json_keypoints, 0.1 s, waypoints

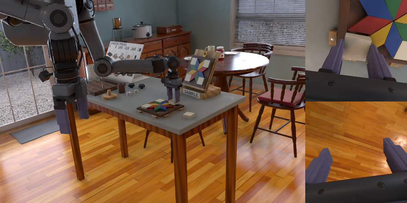R 356 -448 280, 0 0 -100, 0 100 0, 94. L 458 385 57, 0 0 -100, -86 51 0, 43. Base. Camera 806 -1134 607, -28 90 -34, 96 27 -7
{"right": {"points": [356.2, -448.2, 399.9, 356.2, -505.2, 279.9, 356.2, -391.2, 279.9]}, "left": {"points": [457.1, 384.6, 176.9, 430.3, 401.0, 56.8, 484.7, 369.0, 56.9]}, "base": [0.0, 0.0, 0.000]}

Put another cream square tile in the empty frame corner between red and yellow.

{"right": {"points": [356.5, -448.1, 399.9, 356.5, -505.1, 280.0, 356.5, -391.1, 279.9]}, "left": {"points": [457.1, 384.1, 167.6, 434.5, 397.9, 47.5, 480.3, 370.8, 47.6]}, "base": [0.4, -0.1, 0.000]}
